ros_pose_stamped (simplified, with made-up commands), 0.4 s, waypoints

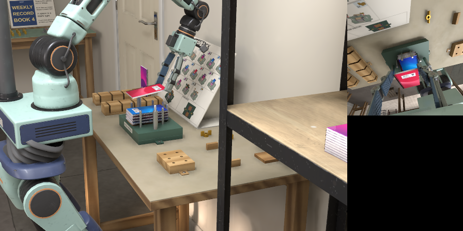R 459 123 167, -43 6 -90, -13 -99 -1, 78. Camera -421 -1491 662, 47 82 -32, 87 -49 0
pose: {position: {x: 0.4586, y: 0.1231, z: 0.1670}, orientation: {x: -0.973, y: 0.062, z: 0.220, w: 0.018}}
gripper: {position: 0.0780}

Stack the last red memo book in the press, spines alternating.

pose: {position: {x: 0.4511, y: 0.1114, z: 0.1256}, orientation: {x: -0.964, y: 0.063, z: 0.257, w: 0.018}}
gripper: {position: 0.0721}
